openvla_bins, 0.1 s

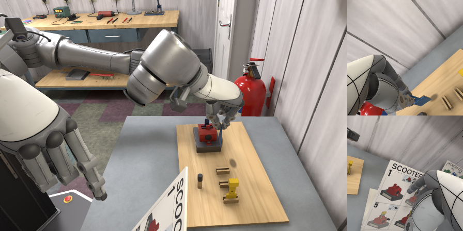R -145 78 297, 4 82 58, 88 25 -41, 74, tips 9 -10 133, 17 112 134, 7 47 80, -11 44 71. L 120 22 551, 10 65 76, -99 13 2, 0, tips 17 -42 135, 19 -54 135, 7 -48 68, -11 -46 61. Camera 507, -4 -82 -58

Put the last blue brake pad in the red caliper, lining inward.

128 128 128 128 128 128 181 128 128 128 128 128 128 128 128 128 128 128 128 127 125 134 128 110 115 0 128 128 128 128 128 128 128 128 128 128 128 128
